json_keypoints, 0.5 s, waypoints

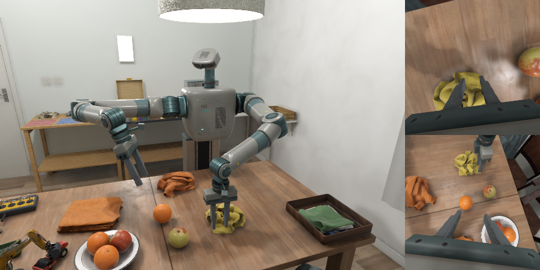R 493 -434 235, 12 32 -94, 94 -34 0, 69. L 610 -140 32, 0 1 -100, -4 -100 -1, 42. Base. Camera 1414 -464 712, -91 28 -32, 29 96 0
{"right": {"points": [478.4, -472.8, 347.5, 450.6, -419.4, 234.5, 534.5, -449.4, 234.9]}, "left": {"points": [610.6, -141.0, 152.3, 609.1, -171.2, 32.1, 611.8, -108.9, 32.6]}, "base": [0.0, 0.0, 0.000]}

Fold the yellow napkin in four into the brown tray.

{"right": {"points": [478.3, -472.9, 347.4, 450.5, -419.4, 234.4, 534.5, -449.5, 234.7]}, "left": {"points": [611.9, -140.6, 138.7, 607.4, -170.4, 18.4, 616.0, -108.6, 19.0]}, "base": [-0.2, 0.0, 0.000]}
